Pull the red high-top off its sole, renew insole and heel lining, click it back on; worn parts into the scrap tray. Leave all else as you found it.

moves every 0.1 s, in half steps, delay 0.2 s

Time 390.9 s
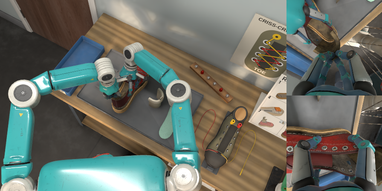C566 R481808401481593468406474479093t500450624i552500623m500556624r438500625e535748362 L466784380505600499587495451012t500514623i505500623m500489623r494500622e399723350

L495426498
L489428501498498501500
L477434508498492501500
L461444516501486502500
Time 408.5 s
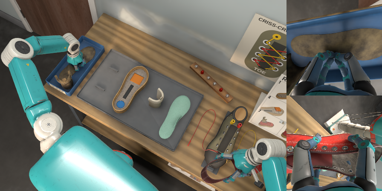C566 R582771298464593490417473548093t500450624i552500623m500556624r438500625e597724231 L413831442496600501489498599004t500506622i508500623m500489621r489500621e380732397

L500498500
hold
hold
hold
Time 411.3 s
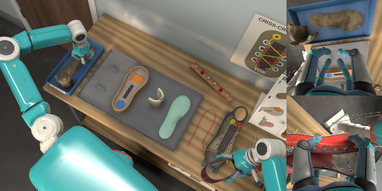C566 R582771298464593490417473548093t500450624i552500623m500556624r438500625e597724231 L431794432496600502486497599026t500520623i520500623m500480623r480500623e376720391

L593498444
L591498445500498500500
L589498446
L592496443502498499500e587484515
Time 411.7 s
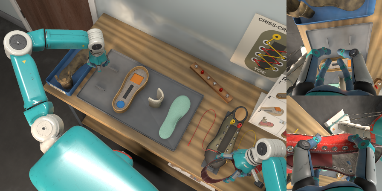C566 R582771298464593490417473548093t500450624i552500623m500556624r438500625e597724231 L451793420495600503485497599026t500520623i520500623m500480623r480500623e389717397

L592496443503496501500
L590498443
L591498445500498500500
L589498446500498500500
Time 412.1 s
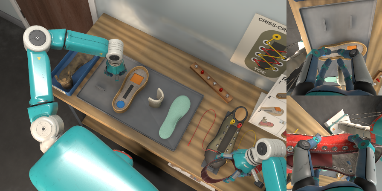C566 R582771298464593490417473549093t500450624i552500623m500556624r438500625e597724231 L471793408494600504483495598026t500520623i520500623m500480623r480500623e407714400

L591498445500498500500
L592496443502498499500
L590496443502498499500e595498475
L589498446500498500500
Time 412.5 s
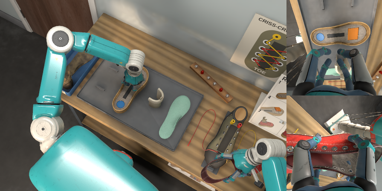C566 R582771298464593490417473549093t500450624i552500623m500556624r438500625e597724231 L489793398493600504482495598026t500520623i520500623m500480623r480500623e428715400

L591498445500496500500
L589504446
L585512446502498499500
L575530454503498501500
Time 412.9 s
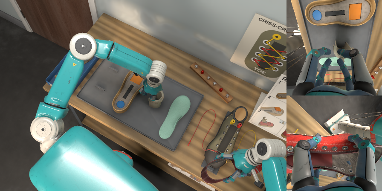C566 R582771298464593490417473548093t500450624i552500623m500556624r438500625e597724231 L511793384492600504479495598026t500520623i520500623m500480623r480500623e448716393

L566548458
L558568465500498500500
L553580468
L551586468502498499500
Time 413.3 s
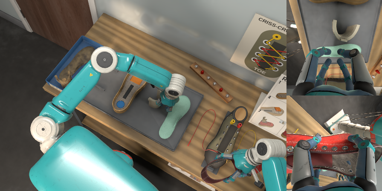C566 R582771298464593490417473548093t500450624i552500623m500556624r438500625e597724231 L529800374491599505478493597026t500520623i520500623m500480623r480500623e466723384

L549580469
L534556478502498499500
L518530486
L506510495
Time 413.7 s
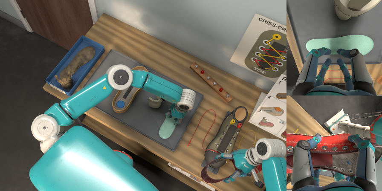C566 R582771298464593490417473549093t500450624i552500623m500556624r438500625e597724231 L540819367491599505477493597026t500520623i520500623m500480623r480500623e478738374

L503502496
hold
hold
L497498499
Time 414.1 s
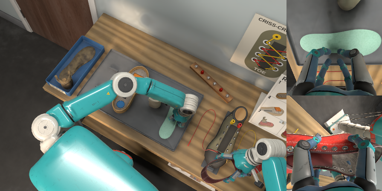C566 R582771298464593490417473548093t500450624i552500623m500556624r438500625e597724231 L543823366491599505476493597026t500520623i520500623m500480623r480500623e481743371

hold
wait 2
L504512503500498500500
L505526504
L503530501
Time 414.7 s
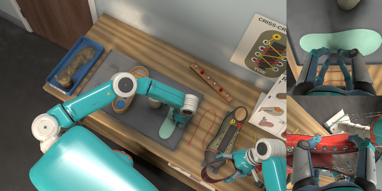C566 R582771298464593490417473549093t500450624i552500623m500556624r438500625e597724231 L543824366491599505476493597026t500520623i520500623m500480623r480500623e481743371

L502522499
L500514500
L499508498
hold
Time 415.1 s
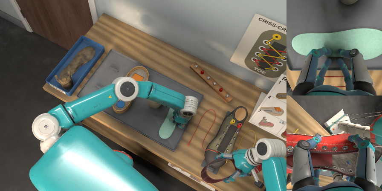C566 R582771298464593490417473549093t500450624i552500623m500556624r438500625e597724231 L544830366491599505475493597026t500520623i520500623m500480623r480500623e482748369

hold
hold
hold
hold
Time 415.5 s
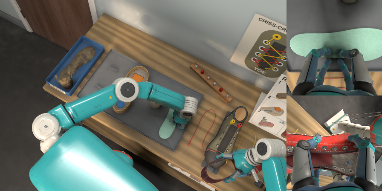C566 R582771298464593490417473548093t500450624i552500623m500556624r438500625e597724231 L544831366491599505475493597026t500520623i520500623m500480623r480500623e482749368

Lt500495500i496500500m500505500r505500500
hold
Lt500495500m500505500r505500500
Lt500495500i496500500m500505500r505500500
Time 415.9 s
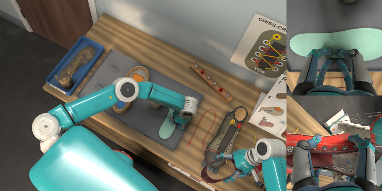C566 R582771298464593490417473549093t500450624i552500623m500556624r438500625e597724231 L544831366491599505475493597022t500518623i518500623m500482623r482500623e482749368

Lt500495500i496500500m500505500r505500500
Lt500495500i496500500m500505500r505500500
Li496500500m500506500r506500500
Lt500501500i496500501m500506500r502500500
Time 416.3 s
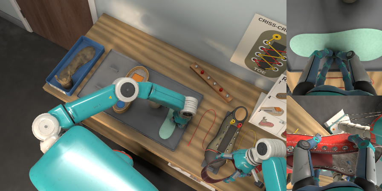C566 R582771298464593490417473549093t500450624i552500623m500556624r438500625e597724231 L544831366491599505475493597011t500512623i514500623m500488623r488500624e482749368

Li495500500m500501499r501500499
Lt500490495i489500494m500512493r513500493
Lt500482490i478500485m500523483r525500484
Lt500477485i471500476m500531475r532500475
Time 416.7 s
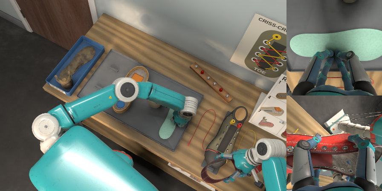C566 R582771298464593490417473548093t500450624i552500623m500556624r438500625e597724231 L544831366491599505475493597009t500512624i512500624m500490624r489500624e482749368

hold
Lt500480486
hold
hold
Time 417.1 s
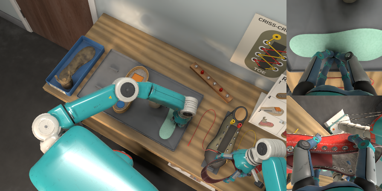C566 R582771298464593490417473548093t500450624i552500623m500556624r438500625e597724231 L544831366491599505475493597004t500508622i511500623m500491623r491500623e482749368

L498482501
L498462501
L493446504
L485436506
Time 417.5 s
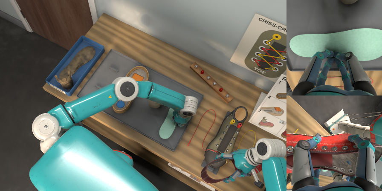C566 R582771298464593490417473548093t500450624i552500623m500556624r438500625e597724231 L544830366491599505475493597004t500508622i511500623m500491623r491500623e482748369

L475426513498500496500
L468418517497500495500
L461414521497500495500
L458412522497498495500
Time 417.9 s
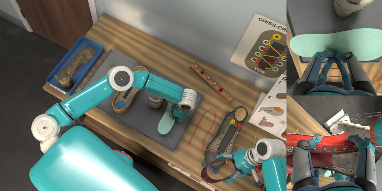C566 R582771298464593490417473548093t500450624i552500623m500556624r438500625e597724231 L540815369493600504475494597004t500508622i511500623m500491623r491500623e478737374

L455422526497498495500t500481487i471499477r531499475
L447434532497500495500i471499477r531499475
L438452537495500496500i471498477r531499475
L428470543495500496500i471498477m501530475r531498475
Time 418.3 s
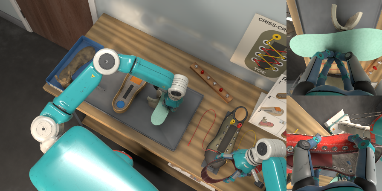C566 R582771298464593490417473548093t500450624i552500623m500556624r438500625e597724231 L531797374497600503474497596004t500508622i511500623m500491623r491500623e466723384

L421486548497500495500i471498477m501530475r531498475
L418496550497500495500i471498477m501530475r531498475
L419508547497500495500i471498477r531498475e413494532
L424520545497500495500i471498477m501530476r531498475e421500526
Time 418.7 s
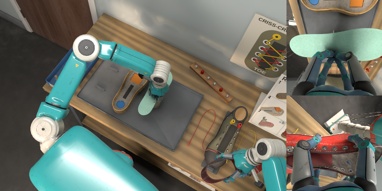C566 R582771298464593490417473548093t500450624i552500623m500556624r438500625e597724231 L515792384502600500474500597004t500508622i511500623m500491623r491500623e449717394

L433536540497500495500i471498477m501530476r531498475
L440554536497500495500i471498477m501530475r531498475
L445568533497498495500i471498477m501530475r531498475
L451570528497498495500i471498477m501530475r531498475
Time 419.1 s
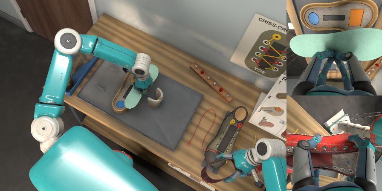C566 R582771298464593490417473548093t500450624i552500623m500556624r438500625e597724231 L500799394506600498474504596004t500508622i511500623m500491623r491500623e431718400

L466550520498500496500i471497477m501530476r531498475
L481528510i471497477m501530476r531497475
L490512503i471497477m501530476r531497475
L496502500499500498500i471497477m501530476r531497475
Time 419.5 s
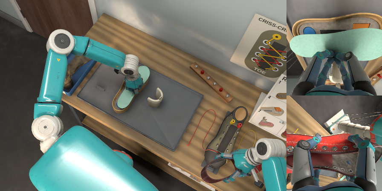C566 R582771298464593490417473549093t500450624i552500623m500556624r438500625e597724231 L491811399509599496474507596004t500508622i511500623m500491623r491500623e422725404

L498498501i471497477m501530475r531497474
Li471497477m501530475r531497474
Li471497477m501530475r531497474
Li471497477m501531475r531497475
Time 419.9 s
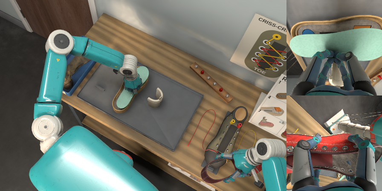C566 R582771298464593490417473548093t500450624i552500623m500556624r438500625e597724231 L490813400510599495474507596004t500508622i511500623m500491623r491500623e421726404

Li471497477m501531475r531497475
Li471497477m501531475r531497474
L497500499i471497477m501531475r531497474
L488512504i471497476m501530475r531497474
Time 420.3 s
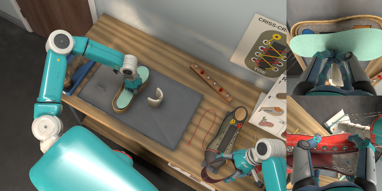C566 R582771298464593490417473548093t500450624i552500623m500556624r438500625e597724231 L490813400510599495474507596004t500508622i511500623m500491623r491500623e421726404

L481524510499502503500i471497476m501530475r531497474
L484526508i471496476m501531475r531497474
L495524503i471496477m501531475r531497475
L499522498i471496476m502530475r531496474
